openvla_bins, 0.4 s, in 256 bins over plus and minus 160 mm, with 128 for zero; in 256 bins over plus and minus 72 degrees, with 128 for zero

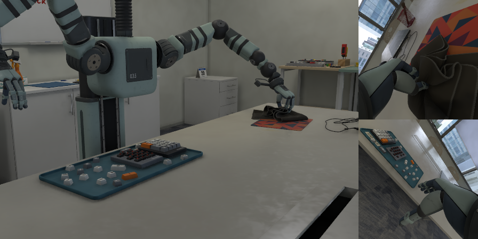R -449 -44 1038, 1 98 21, 78 12 -61, 81, tips 13 -10 103, 18 89 104, 3 90 105, -11 90 102. L 457 -33 1658, 2 98 20, -68 -13 72, 6, tips 14 -23 105, 18 -42 105, 3 -41 106, -11 -39 103. Base. Camera 334, -1 -98 -20

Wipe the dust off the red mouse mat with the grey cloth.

128 128 128 128 128 128 255 128 128 128 128 128 128 128 128 128 128 128 128 134 128 125 128 128 128 1 128 128 128 128 128 128 128 128 128 128 128 128 128 128 128
